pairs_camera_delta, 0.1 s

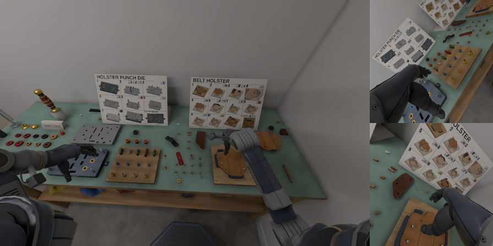R 201 111 682, 1 67 74, 17 -73 66, 71, tips 15 5 124, 24 90 126, 6 93 125, -10 40 66, -21 39 60. L -401 168 540, 0 67 75, -46 66 -59, 96, tips 15 12 123, 21 -106 124, 4 -106 125, -13 -107 122, -28 -104 102. Base. Head 3 48. Camera 666, 0 -67 -74

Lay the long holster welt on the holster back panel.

R: position x=-17 y=-12 z=+10 rotation rx=+0.2 ry=-10.4 rz=-10.7 grip=-4 thumb thumb_x=+0 thumb_y=+2 thumb_z=+0 index index_x=+0 index_y=-2 index_z=+0 middle middle_x=+0 middle_y=-2 middle_z=+0 ring ring_x=+0 ring_y=+0 ring_z=+0 little little_x=+0 little_y=+0 little_z=+0 | L: position x=+0 y=+0 z=+0 rotation rx=-0.1 ry=+0.0 rz=+0.0 | base forward=+0 left=+0 turn_left=+0.0 | head pan=+0.1 tilt=+0.0
